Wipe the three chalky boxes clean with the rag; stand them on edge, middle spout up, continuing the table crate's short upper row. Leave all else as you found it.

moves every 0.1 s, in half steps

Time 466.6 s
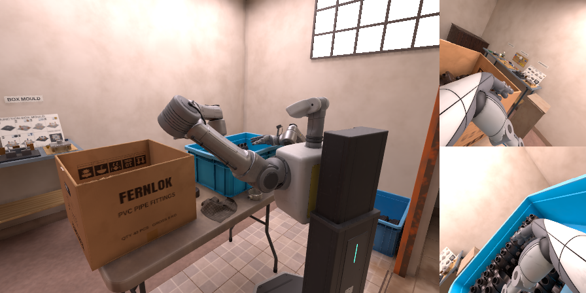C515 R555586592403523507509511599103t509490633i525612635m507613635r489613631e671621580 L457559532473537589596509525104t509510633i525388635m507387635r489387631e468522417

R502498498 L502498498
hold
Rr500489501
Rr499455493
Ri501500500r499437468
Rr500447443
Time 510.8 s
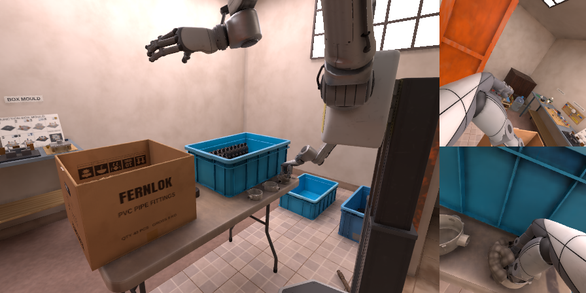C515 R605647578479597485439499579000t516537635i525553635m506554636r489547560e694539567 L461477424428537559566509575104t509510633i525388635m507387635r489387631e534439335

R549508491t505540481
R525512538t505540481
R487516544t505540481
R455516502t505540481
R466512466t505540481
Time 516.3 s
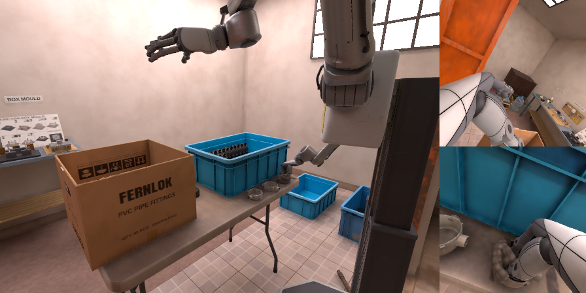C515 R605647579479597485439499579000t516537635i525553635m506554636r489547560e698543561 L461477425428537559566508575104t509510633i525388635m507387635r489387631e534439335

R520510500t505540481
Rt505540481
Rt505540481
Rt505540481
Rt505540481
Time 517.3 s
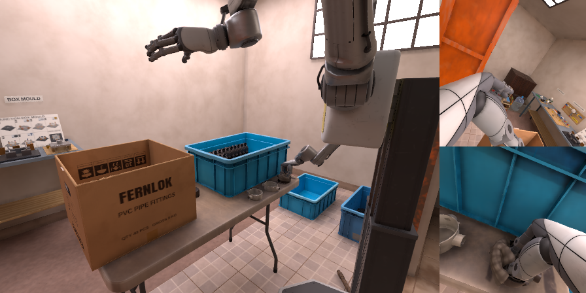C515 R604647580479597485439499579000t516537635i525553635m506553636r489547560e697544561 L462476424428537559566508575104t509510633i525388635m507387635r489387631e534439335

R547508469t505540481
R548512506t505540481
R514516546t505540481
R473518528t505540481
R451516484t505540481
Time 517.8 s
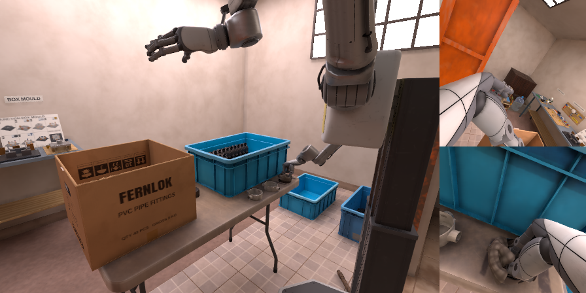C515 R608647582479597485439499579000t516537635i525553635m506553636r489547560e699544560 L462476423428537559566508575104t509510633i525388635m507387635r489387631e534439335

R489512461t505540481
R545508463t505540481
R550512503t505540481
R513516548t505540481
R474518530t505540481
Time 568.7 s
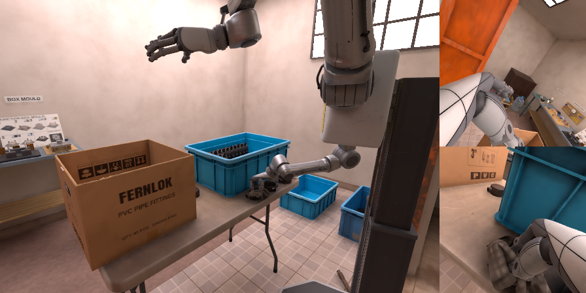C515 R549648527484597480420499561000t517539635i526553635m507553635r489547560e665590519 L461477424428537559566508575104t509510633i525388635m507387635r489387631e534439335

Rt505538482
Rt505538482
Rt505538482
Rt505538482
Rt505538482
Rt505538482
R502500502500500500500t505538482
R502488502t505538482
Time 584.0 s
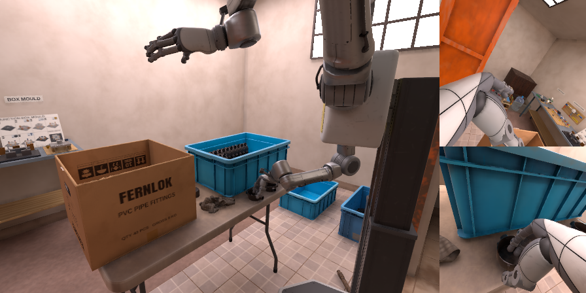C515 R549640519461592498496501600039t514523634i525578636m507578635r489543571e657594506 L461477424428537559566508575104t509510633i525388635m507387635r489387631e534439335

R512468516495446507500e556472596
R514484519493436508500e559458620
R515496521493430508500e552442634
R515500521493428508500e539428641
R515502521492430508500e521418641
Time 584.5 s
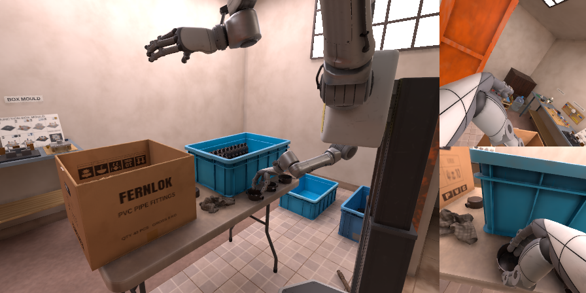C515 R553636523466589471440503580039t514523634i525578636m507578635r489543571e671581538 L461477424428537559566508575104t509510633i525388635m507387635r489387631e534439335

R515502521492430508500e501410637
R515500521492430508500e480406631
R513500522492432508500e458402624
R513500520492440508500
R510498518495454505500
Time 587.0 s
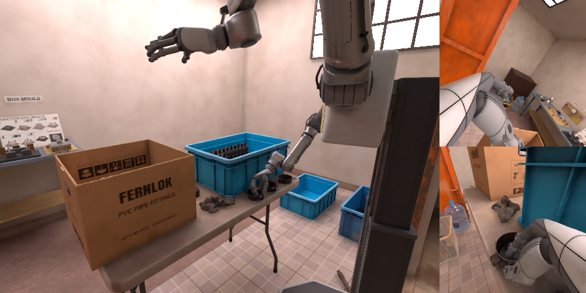C515 R556647529496584446400500509014t516534634i525563636m507565635r489543571e650554576 L461477424428537559566509575104t509510633i525388635m507387635r489387631e534439335

Rt501504500i500494500m500495500
R502498498t501504500i500494500m500495500
Rt501504500i500494499m500495500
Rt501504500m500495500
Rt500501500i500498500m500497500
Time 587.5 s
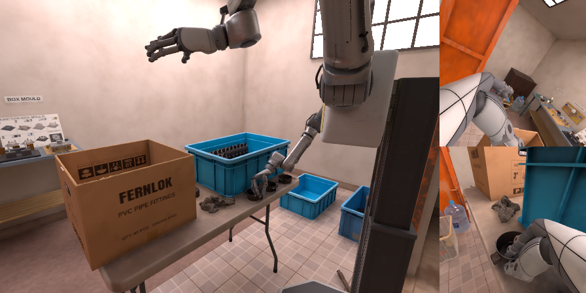C515 R556646529495584446400500509002t516538635i526556636m507558636r489543571e650554576 L461477424428537559566509575104t509510633i525388635m507387635r489387631e534439335

Rt501510497i499495498m500497498r500500499
R502496500t502519493i497490496m499493495r500500497
R504478499t503525489i497488494m499490493
R505458497500496502500t502524490r500500497
R505444495510480508500t502525490i496485494m499489495r500500497
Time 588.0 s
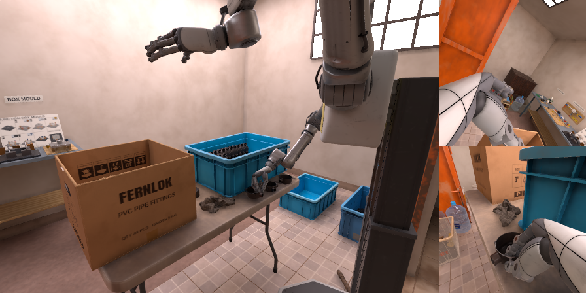C515 R556641528496585447400499506000t517541634i526555635m507557634r489544567e651551578 L461477425428537559566509575104t509510633i525388635m507387635r489387631e534439335

R504434491520462516500t502525489m498488494r500500497
R503424493525450519500t502525489r500501497
R503416497526444523500t502526489i496484493r500501497
R505412503526444525500t502526489r500501497
R507410505526444523500t502526489r500501497
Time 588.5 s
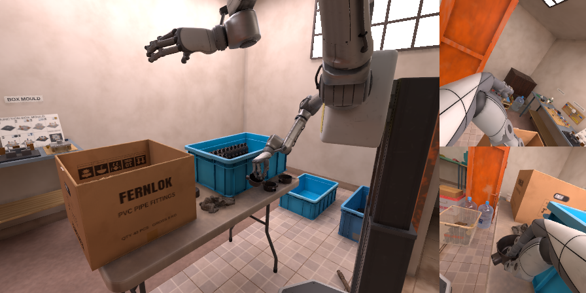C515 R557619528497595468411483457000t517541634i524556636m505556634r489545562e643529590 L461477425428537559566509575104t509510633i525388635m507387635r489387631e534439335

R506410511524444523500t502526489
R504410520524444525500t502526489r500501498
R504414528526444527500t502526489m501490495r500501499
R504416536526444525500t501526489
R504420546524444525500t501526489r500501500e499418504
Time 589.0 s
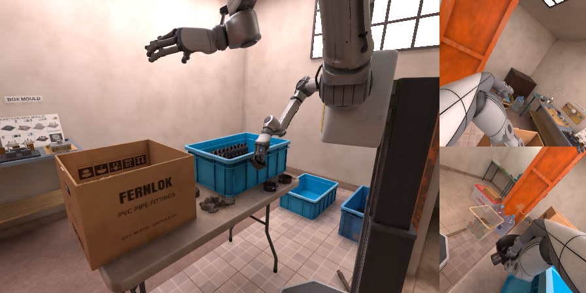C515 R557596537484598488450482415000t517541634i524556636m506557635r489546560e636501595 L461477425428537559566509575104t509510633i525388635m507387635r489387631e534439335

R504424556524446525500t501525489e515430501
R504428567526446527500t501525489e520440498
R502432575526446527500t501525489
R501440588526446527500t500525489
R497446599526446527500t500525489
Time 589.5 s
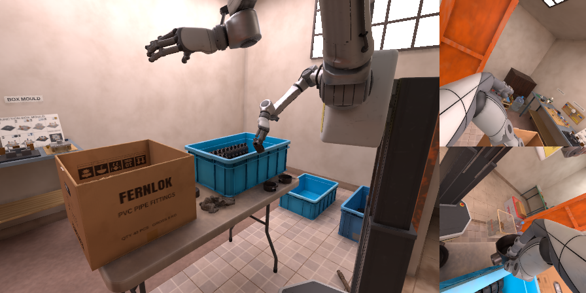C515 R557578557461592498501499400000t517541634i524556636m507557635r489547560e643486594 L461477425428537559566509575104t509510633i525388635m507387635r489387631e534439335

R495452608527448529500t500525489
R491458617529448530500t500525489
R487466626530450532500t500525489
R482474631528452533500t500525489
R474486635528454535500t500525489
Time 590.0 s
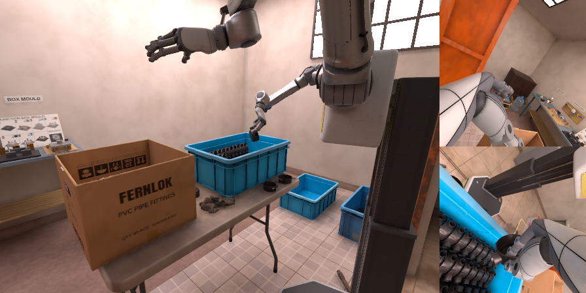C515 R552568591436576495542530415000t517541634i524556636m507557635r489547560e646484594 L461477425428537559566509575104t509510633i525388635m507387635r489387631e534439335

R466498636531454538500t499525489e462528506
R454510629533458540500t499525489e452538506
R441522615534462542500t499525489e438554505
R426538590534464544500t499525489
R413556562536466543500t499525489
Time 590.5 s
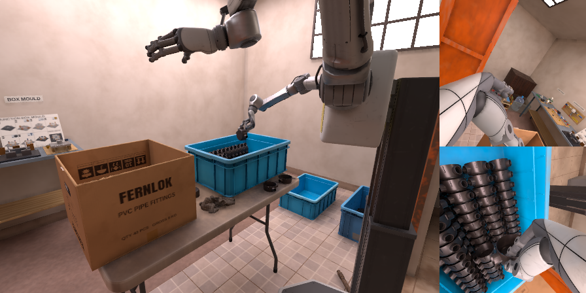C515 R534574620415550483550569448000t517541634i524556636m507557635r489547560e632497595 L461477425428537559566509575104t509510633i525388635m507387635r489387631e534440335

R409576524537472539500t499525489
R414588490534480534500t499525489
R438588477526486525500t499525489
R464582475518492517500t498525489
R482566482510496510500t498525489
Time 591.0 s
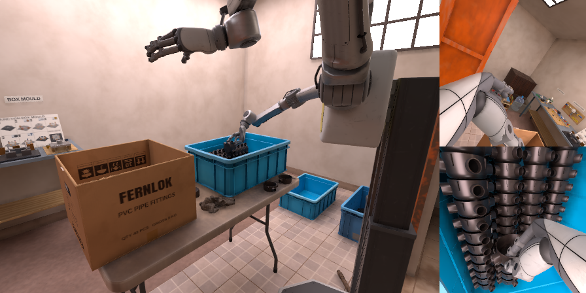C515 R517596618408533477538589474000t517541634i524556636m507557635r489547560e620518591 L461477425428537559566509575104t509510633i525388635m507387635r489387631e534440335

R492546490t498525489
R497524495500502500500t498525489
Rt498525489
Rt498525489
Rt498525489
Rt497525489
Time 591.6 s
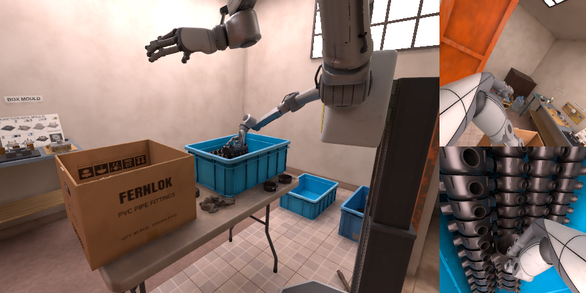C515 R516601617408533478538589474000t517541634i524556636m507557635r489547560e618523590 L461477425428537559566509575104t509510633i525388635m507387635r489387631e534440335

Rt497525489
R502496498t497525489
Rt497524489
R503496497t497524489
Rt497524489
Rt497524490m499490495
Rt497524490
R501508496t496524490
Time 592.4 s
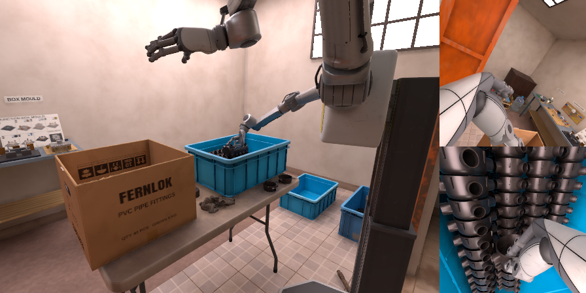C515 R516600617408533478538589474000t517541634i524555636m506557635r489547560e618523590 L461477425428537559566509575104t509510633i525388635m507387635r489387631e534440335

R501526494500498498500t496525490
R498540492499498496500t496525490
R498546490499498496500t496525489
R495540487t496525489
R491528486500498498500t496525489
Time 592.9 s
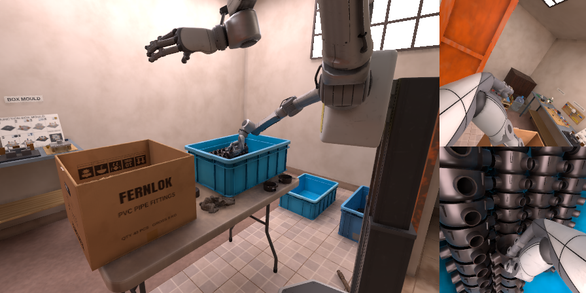C515 R515611615409535476540588474000t517541634i524555636m506557635r489547560e613531586 L461477425428537559566509575104t509510633i525388635m507387635r489387631e534440335

R486516485t495525489
R486508485t495524489
R491504488t495525489m500491495
R498504492t495527489i498486494m500493496
Rt495527488
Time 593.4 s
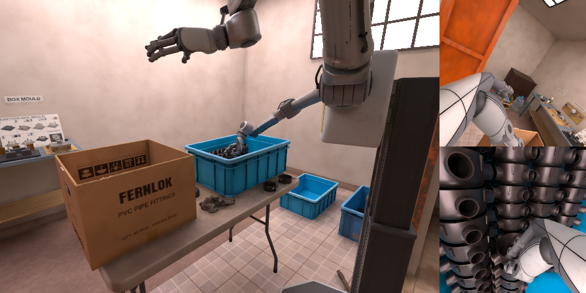C515 R512613613409535476541588474000t517539634i525554635m506555634r489547560e609533584 L461477424428537559566509575104t509510633i525388635m507387635r489387631e534440335

Rt495527488i497488494
Rt495527488i495490495m500494497
Rt496528488m500495497
Rt495527488i496488495
Rt496528488
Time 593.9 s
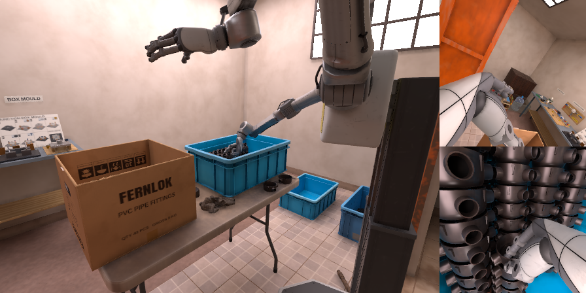C515 R512613613409535476541588474000t517539634i526554635m507555634r489547560e609533584 L461477425428537559566509575104t509510633i525388635m507387635r489387631e534439335

R502498500500500500500t496527489
R502498500t496527489
Rt496528488
Rt496528488
R502498498t496528488
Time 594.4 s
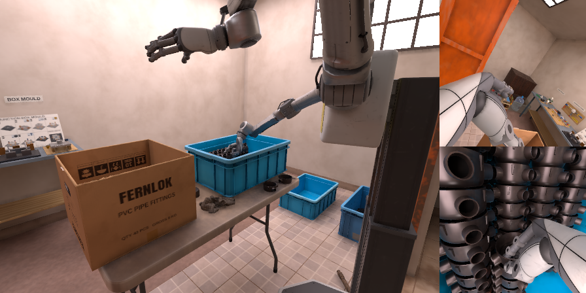C515 R512613613409535475541588474000t517539634i528554635m507555634r489547560e609533584 L461477424428537559566509575104t509510633i525388635m507387635r489387631e534440335

Rt496528488
Rt496527488
Rt496528488
Rt498526490
Rt498513496i497494498m499497499
Rt500499500i500501500m500499500
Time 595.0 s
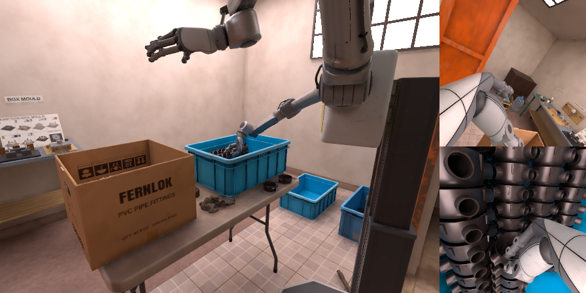C515 R512613613409535476541588474000t517539634i527554636m507556635r489547560e609533584 L461477425428537559566509575104t509510633i525388635m507387635r489387631e534440335

Rm500501500
hold
R502498500t500500499i500501500m500502500
Ri500502500m500502500
Rt499496500i501507500m500506500r500499501
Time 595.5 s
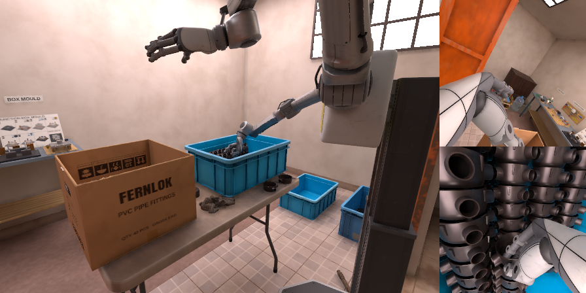C515 R512613613410535476541588474004t516536633i528556636m507558634r489547560e609533584 L461477425428537559566509575104t509510633i525388635m507387635r489387631e534440335

Rt499492500i500513499m500510500r500498505
Rt498489501i499515500m500513501r500497507
Rt498489500i500514500m500513501r500498507
Rt498490500i498512500m500512500r500499506
Rt498490500i499511500m500512500
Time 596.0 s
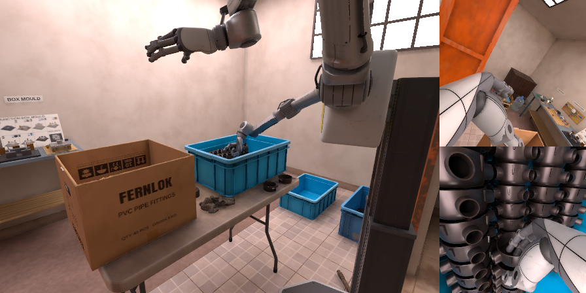C515 R512613613410535476541588474039t514522634i527577635m507577635r489543570e609533584 L461477425428537559566509575104t509510633i525388635m507387635r489387631e534440335

Rt499491500i498509500m500510500
Rt499495500
Rt500499500r500500501
Rt500502500i500501500
hold
Rt500501500
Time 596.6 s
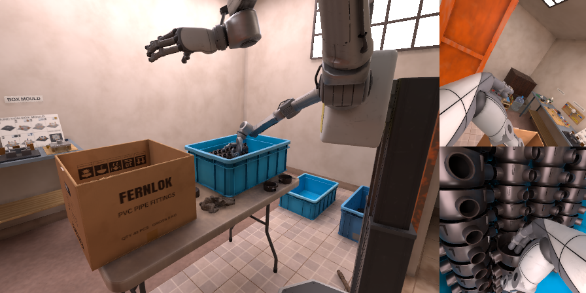C515 R512613613409535476541588474051t513517634i525584635m507585635r489543571e609533584 L461477425428537559566509575104t509510633i525388635m507387635r489387631e534440335

hold
hold
R511498504
R524500515
R531500522
R532496524
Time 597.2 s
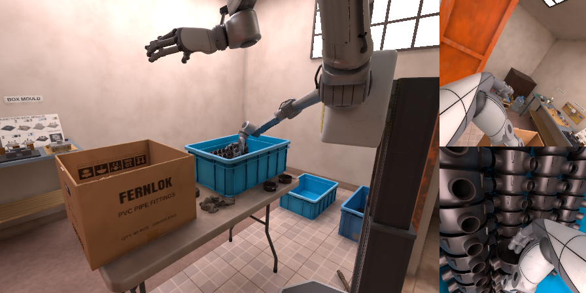C515 R516614617410535476541588474051t513517634i525584635m507585635r489543571e611533585 L461477425428537559566509575104t509510633i525388635m507387635r489387631e534440335

R527484523
R522468518
R525446511497504497500
R535424509492510493500
R553408497485518489500
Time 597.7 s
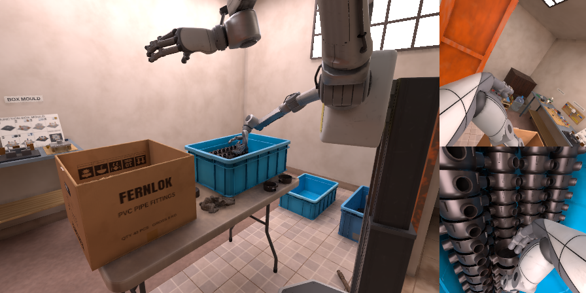C515 R524600621409537480542585468051t513517634i525584635m507585635r489543571e620524590 L461477425428537559566509575104t509510633i525388635m507387635r489387631e534440335

R571396476478528482500
R582398455470536476500
R585408438465540471500e580398511
R579422430465542469500e568408502 Le499496504
R574438425464544467500e556422494
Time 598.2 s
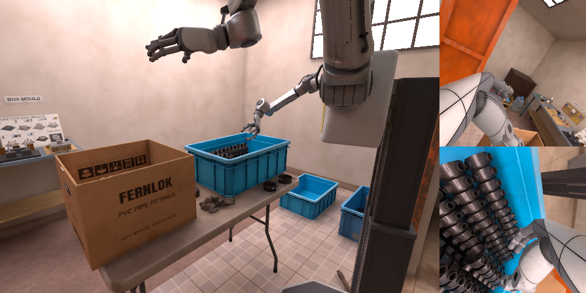C515 R546577608417556500541560431051t513517634i525584635m507585635r489543571e645496595 L462476425428537559566509575104t509510633i525388635m507387635r489387631e534440335

R569454421464544465500e549442491
R563464423464544465500e545458490
R561474423464546467500e539466489
R559482424466546465500e530470489
R555490423468546464500e526478490
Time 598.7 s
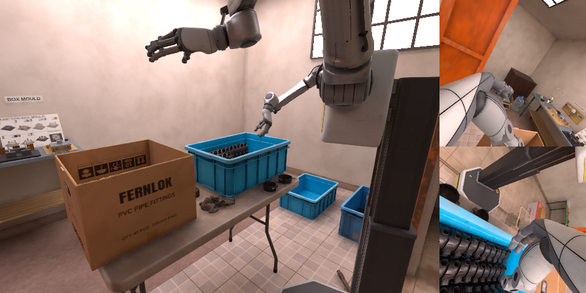C515 R564571588443581510517524404051t513517634i525584635m507585635r489543571e658483592 L462477425428537559566509575104t509510633i525388635m507387635r489387631e534439335

R551498423468546464500e519482492
R549510426468548464500
R547520426470548466500
R546534429474550467500
R543544435477552468500
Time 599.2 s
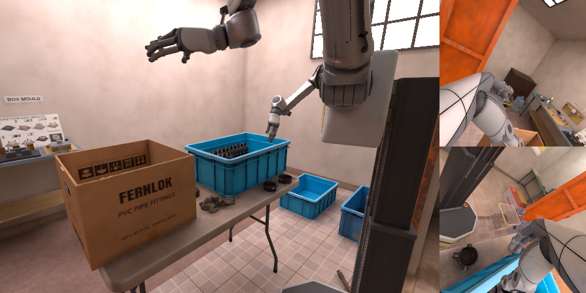C515 R578578569476597505473499404051t513517634i525584635m507585635r489543571e663480590 L461477425428537559566509575104t509510633i525388635m507387635r489387631e534439335

R539552442478554472500
R532560450478556474500
R528566459479558478500
R522570469482560482500
R518568478482560485500
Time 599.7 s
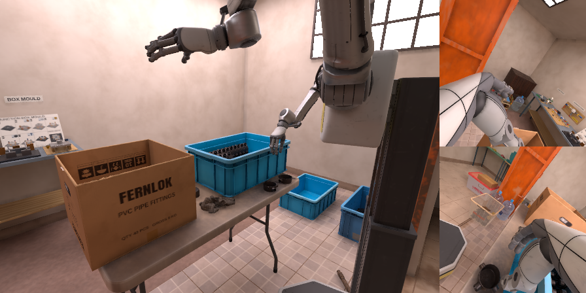C515 R586596557498600492425493434051t513517634i525584635m507585635r489543571e664486590 L461477425428537559566509575104t509510633i525388635m507387635r489387631e534439335

R513566487483560487500
R513562493483558489500
R509556496484554493500
R508550498485550495500
R508550500485550497500
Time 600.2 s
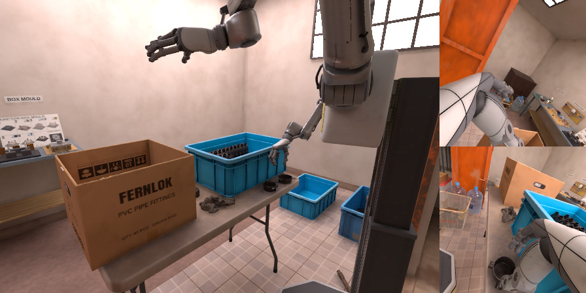C515 R589612555500597474402495481051t513517634i525584635m507585635r489543571e674504588 L461477425428537559566509575104t509510633i525388635m507387635r489387631e534440335

R507550505483552498500
R508548507482556500500
R506550507480560500500
R510546508478562503500
R512540508477560505500
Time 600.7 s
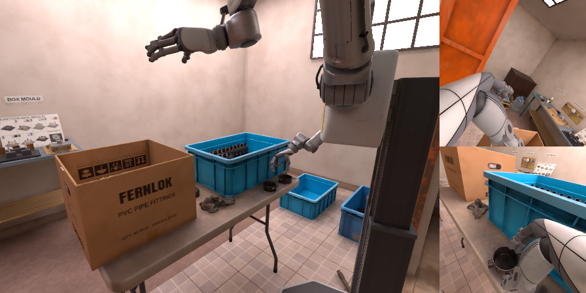C515 R590625555482589458407498536051t513517634i525584635m507585635r489543571e694530571 L461477425428537559566509575104t509510633i525388635m507387635r489387631e534439335

R513530503480550504500
R510518500487538505500
R506508501493524504500
hold
hold
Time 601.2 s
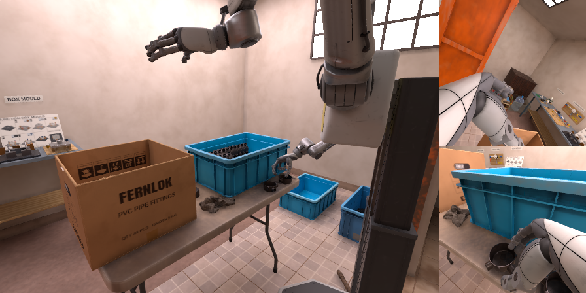C515 R592628556469584455418501558051t513517634i525584635m507585635r489543571e704543556 L461477425428537559566509575104t509510633i525388635m507387635r489387631e534439335

hold
hold
hold
R488512492500498502500t500503500i500498500m499497500
R474528485500496502500t501505500i500495500m499495500
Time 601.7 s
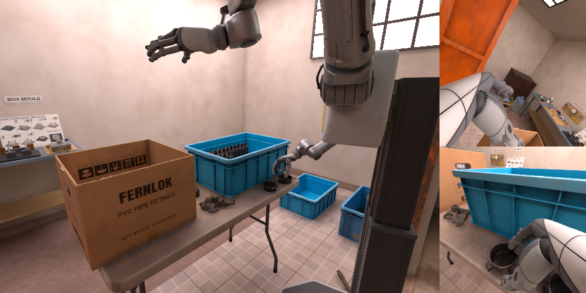C515 R590630555469584455418500557049t513518634i525583635m507583635r489543571e703545555 L462477424428537559566509575104t509510633i525388635m507387635r489387631e534439335

R468540483500494502500
R466546483500494500500t501504500i500496500m500495500
R472546486500496500500t501504500i500496500m500495500
R483542489i500496500
R492538493500498500500t501504500i500496500m500495500
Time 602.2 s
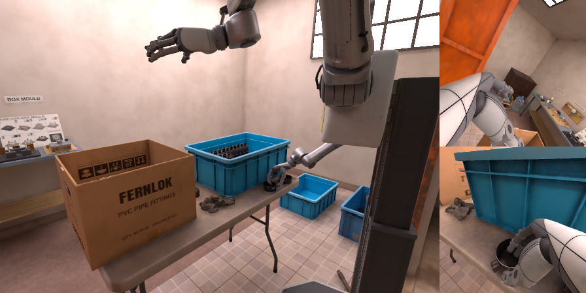C515 R582643551470584454416500554035t514524634i525576635m506576635r489543571e694556554 L461477425428537559566509575104t509510633i525388635m507387635r489387631e534439335

R500532498t501504500i500496500m500496500
R502518500t501504500i500496500m500495500
R502506500t501504500i500496500m500495500
Rt501504500i500496500m500495500
Rt501504500i500496500m500495500
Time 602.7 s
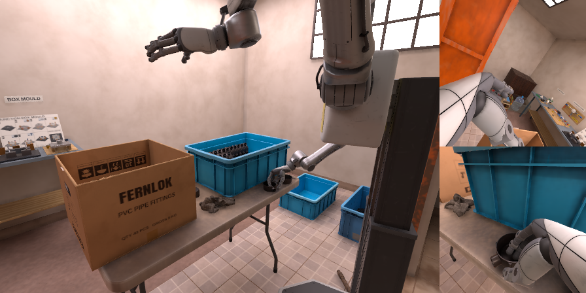C515 R582646551471584454415500553022t515530634i525570635m506568635r489543571e692559553 L461477425428537559566509575104t509510633i525388635m507387635r489387631e534439335

R502498500t501504500i500496500m500495500
Rt501504500i500496500m500495500
Rt501504500i500496500m500495500
Rt501504500i500496500m500495500
Rt501504500i500496500m500495500
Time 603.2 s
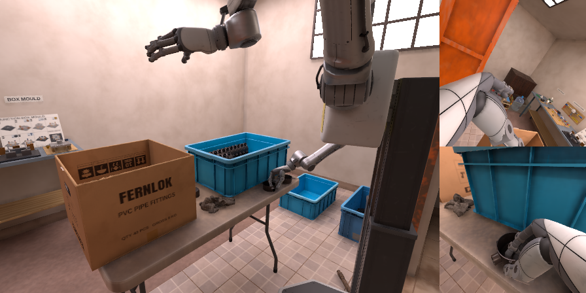C515 R582646551471584454415500553009t516536634i525564635m506560635r489543571e692559553 L461477425428537559566509575104t509510633i525388635m507387635r489387631e534439335

Rt501504500i500495500m500495500
Rt501504500i500495500m500495500
R502494498t501504500i500495500
R503478497t500499500i500495500m500500499
R503462497502496500500t501506498i499498499m500497498r500500499
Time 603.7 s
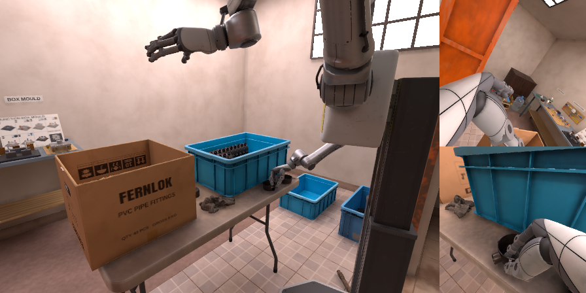C515 R583643551471584454415500553003t516538635i526557636m507557635r489543571e693557554 L461477425428537559566509575104t509510633i525388635m507387635r489387631e534439335

R501456494508478498500t502517494i498494497m499492496r500500497
R498454492514456497500t503527489i497490495m499487494
R497450495518444496500t503527488i497488494m499487493r500500497
R497446497518440498500t503526489i498487494m499487493r500500497
R497440495516438500500t502526489i498487494r500500497
